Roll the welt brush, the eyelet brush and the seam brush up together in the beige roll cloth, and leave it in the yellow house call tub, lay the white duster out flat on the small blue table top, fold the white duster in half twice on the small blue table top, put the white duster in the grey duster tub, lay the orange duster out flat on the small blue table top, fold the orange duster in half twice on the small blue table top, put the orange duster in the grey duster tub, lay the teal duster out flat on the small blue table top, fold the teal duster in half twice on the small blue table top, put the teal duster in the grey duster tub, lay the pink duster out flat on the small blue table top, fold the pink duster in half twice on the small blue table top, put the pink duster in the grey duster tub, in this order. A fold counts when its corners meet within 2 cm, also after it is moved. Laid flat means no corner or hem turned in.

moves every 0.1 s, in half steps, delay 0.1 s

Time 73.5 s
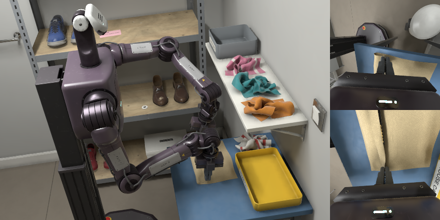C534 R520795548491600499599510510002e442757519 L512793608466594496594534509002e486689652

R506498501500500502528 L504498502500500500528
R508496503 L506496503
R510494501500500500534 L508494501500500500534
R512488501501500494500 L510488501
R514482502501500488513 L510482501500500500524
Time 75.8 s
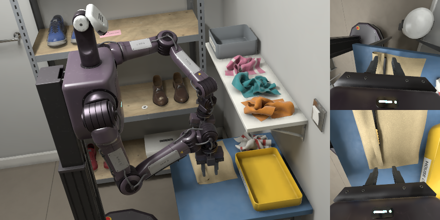C534 R521789550500600500600500510028e440757516 L512789610482598499598518510025e483683662

R463504506502500498487 L466506498502500470490
R473508505 L472510499502500482500
R482512502500500500500 L480516498
R488520501 L486522496
R492526499 L490526499
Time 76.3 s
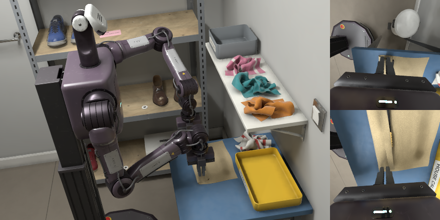C534 R513792551501600500600499510005e433758514 L505792609500600500600500510005e480685667

R496524500 L496524500
R502518500 L502518500
R508512501 L508510501
R514504502 L512504501
R516500502 L516502502
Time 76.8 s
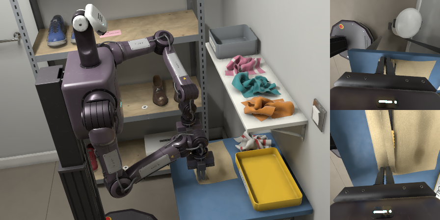C534 R514797551500600500600500510005e433758515 L505797609500600500600500510005e481688666

R516500502 L518500502
R518498502 L518498500
R520498502 L520498500e505496489
R522498503 L522498503e505496489
R522498503 L522498503e505498489
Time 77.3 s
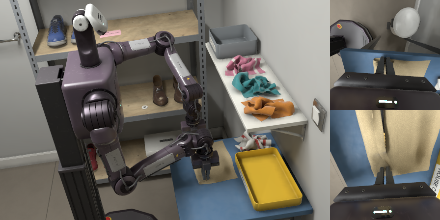C534 R520797552500600500600500510005e438756518 L511797610500600500600500510005e482687664

R518500502 L520500502e505500489
R518498502 L520498502
R516498502 L518498500
R514496502 L514496500
R510490499 L510490503
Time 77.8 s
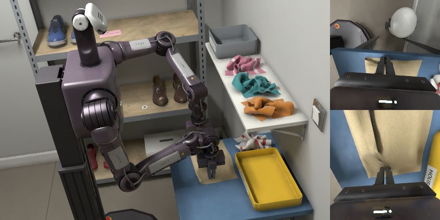C534 R525797553500600500600500510005e442756520 L517798610500600500600500510005e483687662

R506482497 L509482505
R504476496 L505476507
R503476494 L501476506
R500484496 L500484502
hold
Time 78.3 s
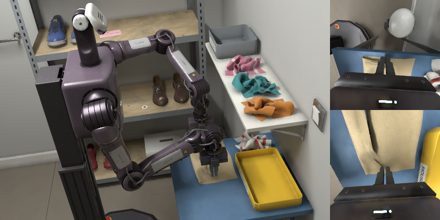C534 R527792552501600500600499510005e445755520 L519793612500600500600500510005e482685663

hold
hold
R491496509 L496494504496508498510
R484494518 L493490505492514497518
R474490529 L493484511490522497500
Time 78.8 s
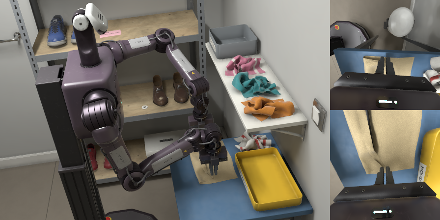C534 R526792554500600500600499510005e444755520 L519791612501600497600499504005e481684666

R469488539 L488482515487530494525
R467488540 L488480515485532494500
R469488541 L488480515485532494508
R471490537500500502500 L489482511485532494500
R474492533 L489484509485532494504e474486533
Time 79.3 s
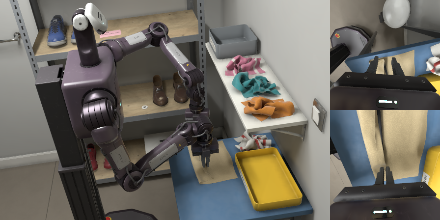C534 R518789565500600500600500510005e443756520 L516787616503598483597492475038e473680678

R478494530 L491486509485532492500
R481498526 L491488509487532492503
R483500524 L491488507487532490500
R483502522 L493490505485530488504
R484502520 L493490505485530488500
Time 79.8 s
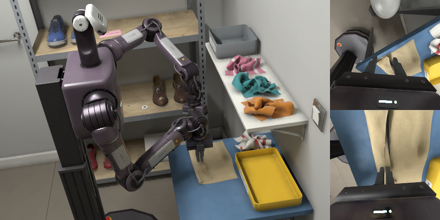C534 R513789573500600500600500510005e444756521 L514784619504595468584479449049e466678686

R485502520 L493490505486530486503
R486504518 L494490503484530484500e471510525
R488504517 L494492503484530484503e471518523
R488504515 L494492503486528484500
R490504513 L496492504486528482503
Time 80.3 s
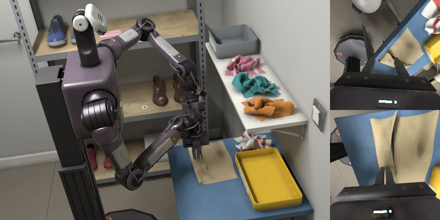C534 R510790578500600500600500510005e443756522 L513781620506588453562460433055e458680693

R493504509 L494494501486528482500
R495504507 L494494499486528482504
R496506504 L494494499488526480500
R496508502 L494496499488526480503e484518512
R496510500 L494496499486526480500
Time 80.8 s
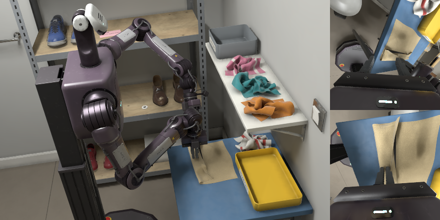C534 R509792580500600500600500510005e443756522 L512780621507580441534442426065e452683696

R498512498 L494496499484526480503
R500512498 L494496497486526478500
R500512498 L494496497487524476503
L494496497487522474500
R498502498 L494498497487520472500
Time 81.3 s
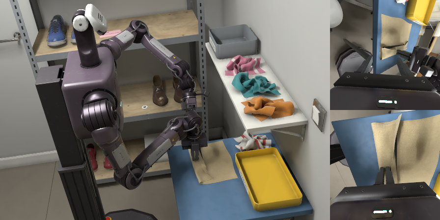C534 R509795580500600500600500510005e442757523 L511779621508570429502428430071e448685698

R504500498 L496498496489518473500
R508500499 L497498494489518473503e489522505
R514498500 L497500494489518473500
R518498500 L495502495487518472500
R520498500 L498500496487518470500
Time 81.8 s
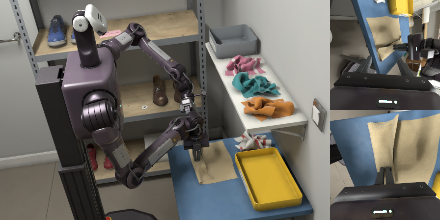C534 R512795581500600500600500510005e444757525 L510780620512558419470425441074e445689700

R522500501 L497502494489518471503
R522498501 L497502492487518470500
R522498501 L497502494487516470500
R522498501 L495502493487516470500
R522498501 L495502495487516470503
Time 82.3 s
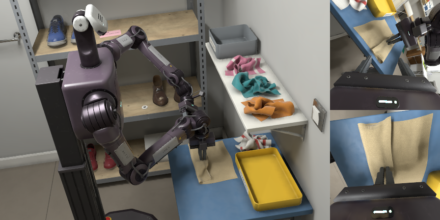C534 R518795581500600500600500510005e448755528 L510781619513545411441432457077e445693699

R518500500 L495502493487516470500
R514498500 L497502494487514472500
R510500499 L497504494485512472500
R508502499 L497504492485512470500
R506504499 L497504492488510468500
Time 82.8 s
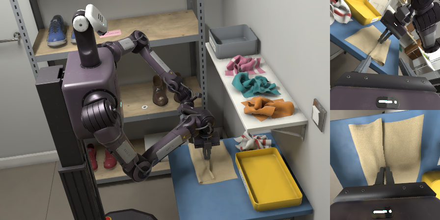C534 R523796582499600500600501510005e450754530 L509782618510529405419448475080e448700697

R504504498 L497504490488508466504
R504506496 L497504490488506466500
R505504493 L497504490488506466500
R508494483 L497506490488504466500
R510484469 L499504488488502466500
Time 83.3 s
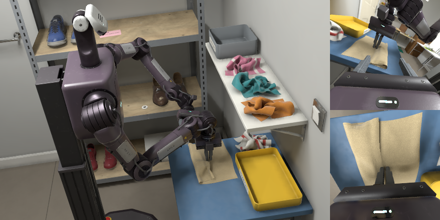C534 R525797580500600500600500510005e451754531 L509784615511514402404475485084e449708693

R512474451 L497504488488502466500
R515468437 L497504490488502466500
R513468439 L497504490489502473500
R510472449e499496488 L497502492492502479500
R506484470 L498500496495500487500
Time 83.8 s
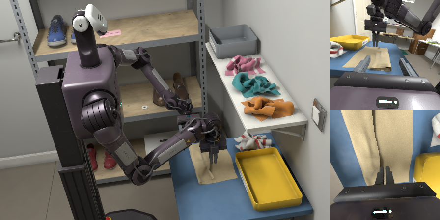C534 R529789566500600500600500510005e451754525 L509785613511501401401501489084e448718688

R501494490
hold
hold
hold
hold
R498500496
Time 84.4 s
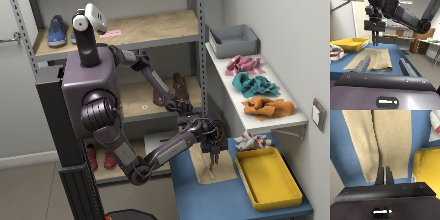C534 R529788565500600500600500510005e451754525 L509785613512500401401502488084e448719688

L498498496
hold
R498498498
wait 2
R500496470500500500514 L500500486500500500497
R501494440500502500527 L501504472500502500495
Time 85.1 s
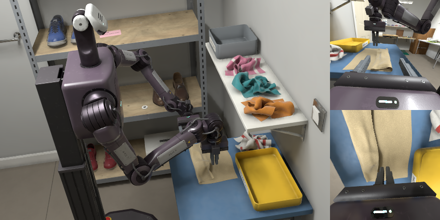C534 R529788564500600500600500510005e450754524 L509785612512500401401502488084e448719687

R500494417 L503508460500502502500
R501494407500500498533 L503510456502502504500
R499494419 L502512464
R499494441500500500510 L501514476
R498498462 L500518484
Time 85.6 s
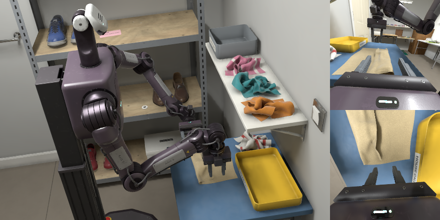C534 R530787543500600500600500509048e446756518 L510788603510500400400500490079e452722683

R497498473500500500506 L499520490500500500497
R496500479 L499520492
R496500481498500500506 L499520494
R497500488 L499516494
R497498492500500500500 L500510496
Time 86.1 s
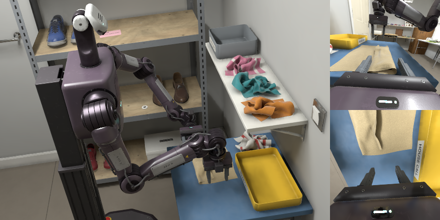C534 R529787536500600500600500509060e445756517 L510794601510500400400500490076e452727678

L498504498
hold
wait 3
L498500500
hold
hold
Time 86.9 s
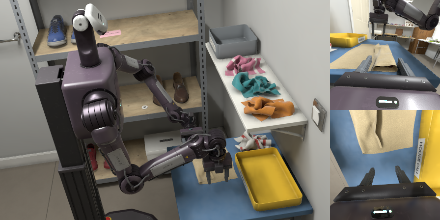C534 R529787536500600500600500509060e444756517 L510795601510500400400501490076e452728678

L498500500500500500494
L498502498
hold
L498502500500498502500
L498502500500500502494
L498502500500500502500
